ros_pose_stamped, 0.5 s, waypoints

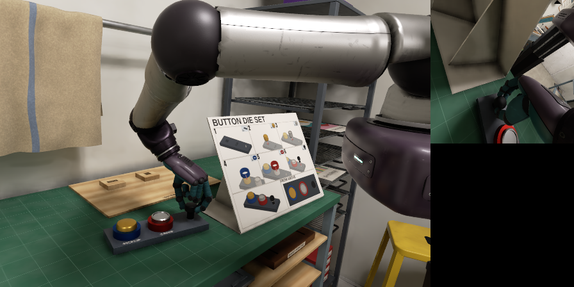R 458 -146 54, 0 -1 -100, -100 -4 0, 24, tips 14 28 124, 24 67 125, 6 67 125, -9 40 62, -21 39 56. Base. Camera 267 502 369, 21 -95 -22, -97 -23 7
pose: {position: {x: 0.4581, y: -0.1456, z: 0.0543}, orientation: {x: 0.722, y: -0.692, z: 0.005, w: 0.003}}
gripper: {position: 0.0240}
thumb: {thumb_x: 0.0137, thumb_y: 0.0281, thumb_z: 0.1238}
index: {index_x: 0.0239, index_y: 0.0668, index_z: 0.1248}
middle: {middle_x: 0.0062, middle_y: 0.0673, middle_z: 0.1245}
ring: {ring_x: -0.0094, ring_y: 0.0402, ring_z: 0.0618}
little: {little_x: -0.0209, little_y: 0.0394, little_z: 0.0562}
base: {forward: 0.0000, left: 0.0000, turn_left: 0.000}

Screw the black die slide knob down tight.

pose: {position: {x: 0.4578, y: -0.1458, z: 0.0550}, orientation: {x: 0.543, y: -0.840, z: 0.003, w: -0.001}}
gripper: {position: 0.0343}
thumb: {thumb_x: 0.0143, thumb_y: 0.0227, thumb_z: 0.1239}
index: {index_x: 0.0240, index_y: 0.0716, index_z: 0.1246}
middle: {middle_x: 0.0063, middle_y: 0.0721, middle_z: 0.1245}
ring: {ring_x: -0.0095, ring_y: 0.0402, ring_z: 0.0637}
little: {little_x: -0.0212, little_y: 0.0393, little_z: 0.0574}
base: {forward: -0.0001, left: 0.0001, turn_left: 0.000}
